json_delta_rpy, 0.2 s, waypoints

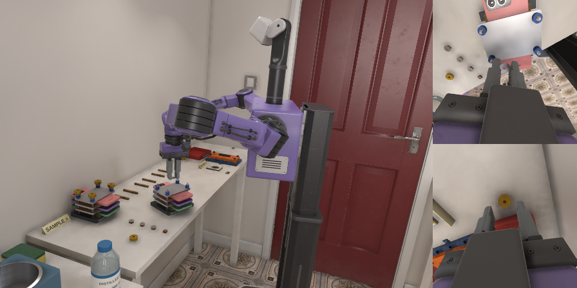R 485 -438 54, 0 0 -100, 88 -48 1, 40. L 391 147 140, 0 1 -100, -86 -52 0, 17. Base. Camera 123 1192 566, 11 -96 -27, -99 -13 6

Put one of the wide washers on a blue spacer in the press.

{"right": {"position": {"x": -0.1, "y": 0.0, "z": -0.2}}, "left": {"position": {"x": 6.3, "y": -69.3, "z": 6.9}, "rotation": {"roll": -0.7, "pitch": -0.2, "yaw": 0.0}, "grip": 0.15}}
